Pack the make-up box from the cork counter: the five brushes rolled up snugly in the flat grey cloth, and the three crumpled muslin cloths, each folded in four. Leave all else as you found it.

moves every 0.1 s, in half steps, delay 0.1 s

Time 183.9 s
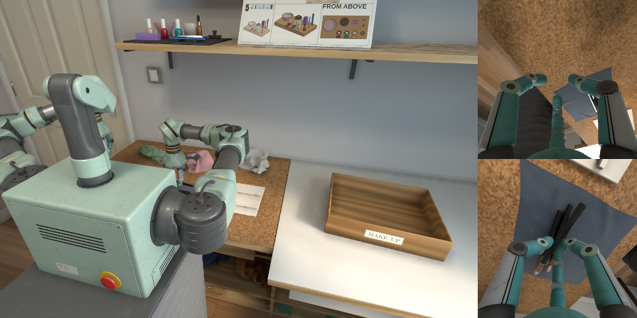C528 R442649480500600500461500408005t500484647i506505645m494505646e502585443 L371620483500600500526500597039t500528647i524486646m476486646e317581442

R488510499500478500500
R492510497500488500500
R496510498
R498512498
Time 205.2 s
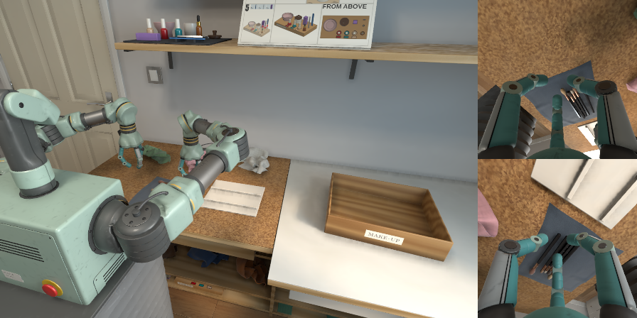C528 R459645488500600500475500403036t500474647i522513646m478513646e501583431 L397635495500600500526499597036t500526646i522487647m478487646e332591469

Re490520499 Le510514499
Re488520499 Le510514497
Re488520499 Le510514497
Re486522499 Le510516497
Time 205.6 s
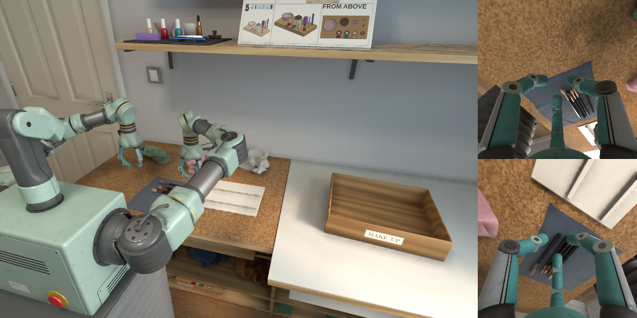C528 R459644488500600500474500403036t500474647i522513646m478513646e501585431 L397635495500600500526500597036t500526646i522487647m478487646e333592469

Re486522499 Le512516495
Re486524499 L500498496e512516495
Re484522499 Le512516495
Re484522499 Le512514495
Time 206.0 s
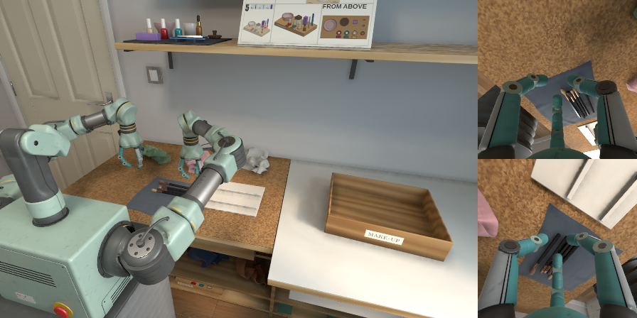C528 R459644488500600500475500403036t500474647i522513646m478513646e499589430 L397635495500600500526500597036t500526646i522487647m478487646e334595468

R498498498e484520499 Le510514495
Re486516501 L500498498e510510495
Re488514501 L500498498e510508497
Le510508499
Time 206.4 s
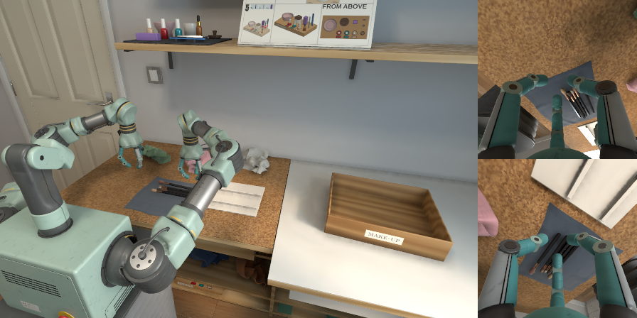C528 R459644488500600500475500403036t500474647i522513646m478513646e497592429 L397635495500600500526500597036t500526646i522487647m478487646e335597466

R502500498
hold
hold
hold
L504502500
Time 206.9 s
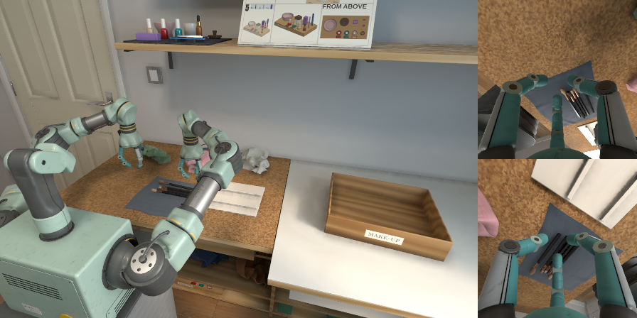C528 R459644488500600500474500403036t500474647i522513646m478513646e497593429 L397635495500600500526499597036t500526646i522487647m478487646e336598466

R506504500500506500500 L519514509500494500500
R512508503500512500500 L541528521500488500500
R518512507500516500500 L554538530500484500500
R518512507500516500500 L558538532500482500500
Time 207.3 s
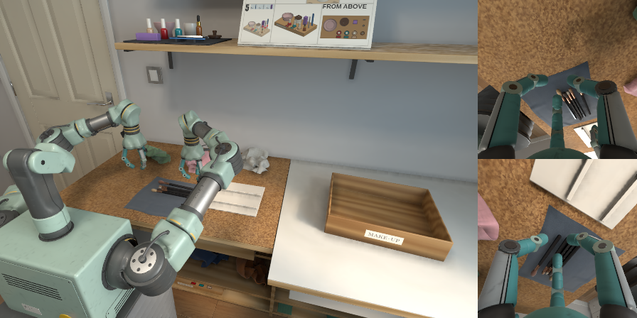C528 R461646489500600500469500405036t500474647i522513646m478513646e497594429 L402639498500600500521500598036t500526646i522487647m478487646e342600468

R516512507500516500500 L552538530500482500500
R514512505500518500500 L546536527500482500500
R512512503502518500500 L540534523502482500500
R510514503502518500500 L535532519502482500500
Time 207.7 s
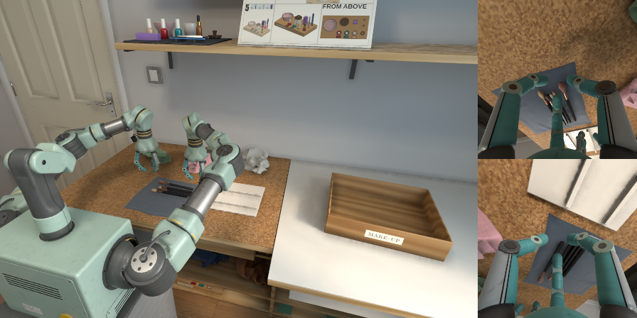C528 R463648490500600500459500409036t500474647i522513646m478513646e498596429 L411646503500600500510500600036t500526646i522487647m478487646e351604469

R506514500500516500500 L527530512500484500500
R504514500500516500500 L518526507500484500500
R502514500 L508524505
R500516498 L502524500
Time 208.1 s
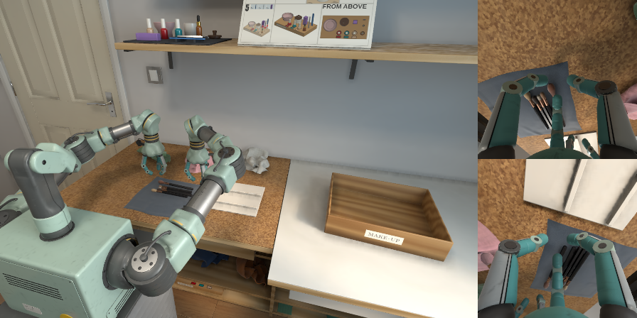C528 R464651491500600500451500413036t500474647i522513646m478513646e499598429 L414651505500600500500500600036t500526646i522487647m478487646e356608470

R500516498 L500522498
R500518498 L498522498
R500518498 L498520498
R498518498 L498520498
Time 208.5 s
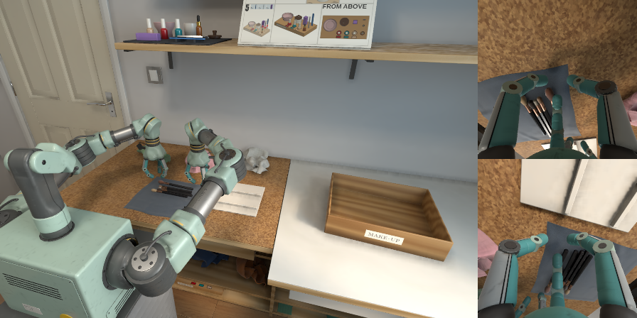C528 R464654491500600500451500413036t500474647i522513646m478513646e500599429 L415655506500600500500500600036t500526646i522487647m478487646e355610471

R498518496 L500518498
R498518496 L500516498
R500520498 L498514498
R500518498 L498512498
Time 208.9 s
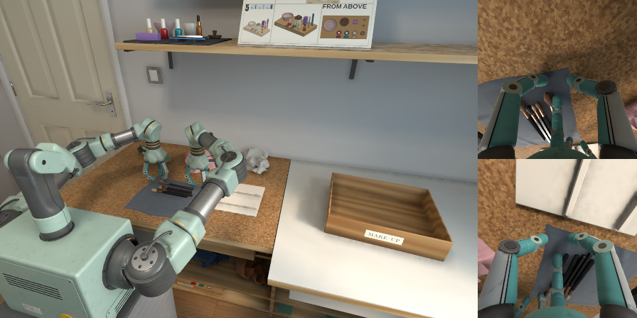C528 R464658491500600500451500413036t500474647i522513646m478513646e501602430 L415659506500600500500500600036t500526646i522487647m478487646e355613471

R500512498 L498508498
hold
Ri501500501
Li501500500
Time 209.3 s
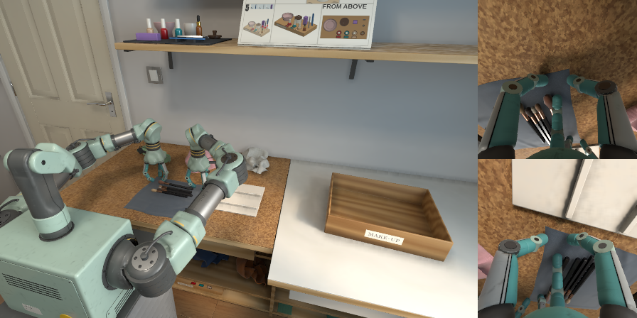C528 R464659491500600500451500413035t500474647i522513646m478513646e501603430 L414659505500600500500500600035t500526646i522487646m478487646e354614471

R498502498
Rt500502500i499499501m501499501 L500502498t500498500i499501500m502501500
Rt500505498i495497498m506497498 Lt500496498i495503498m505503498
R496504500t500512495i487492494m513493494 L502504498t500489496i486508494m514508494
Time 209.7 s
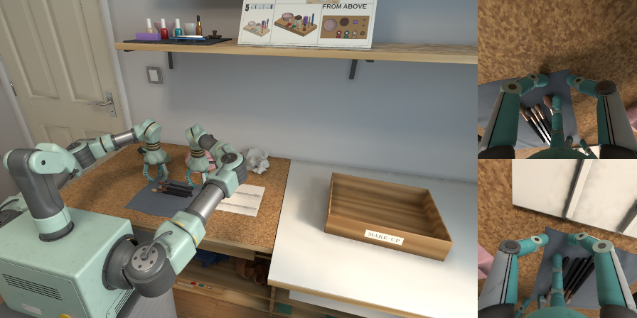C528 R464659491500600500451500413032t500476646i521512646m479512646e501603430 L414659505500600500500500600033t500524646i521488646m479488646e355614471

Rt500518492i478488488m522488488 Lt500481492i476514487m523514487
R494500500t500519491i476487486m523487486 L504500496t500479490i474515483m526515483
Rt500515493i482490489m518490489 Lt500484492i481511488m519511488
R494496498t500511496i487492493m511494494 L504496494t500492497i488506494m511504494
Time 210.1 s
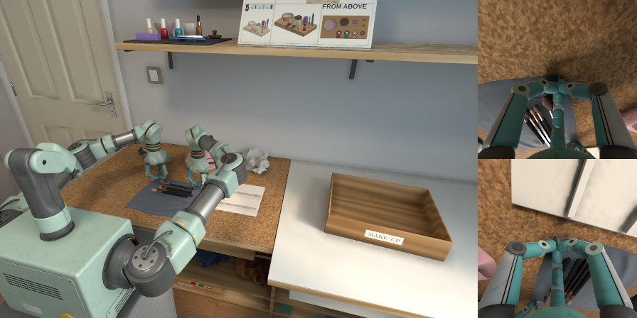C528 R464660491500600500451500413000t500490641i506504639m495502638e500604430 L415660506500600500500500600000t500509640i505498638m494499638e355615471

Ri488493493 Lt500494498i490505495m510504495
R496498500t500511495i486491492m512495494 L504498498t500492497i488506494m513505494
R496498500t500511495i487492493m511496495 L502498498t500492498i489505496m511504496
Rt500510495i488493494m509497496 L504498496t500494499i492504497m509503497
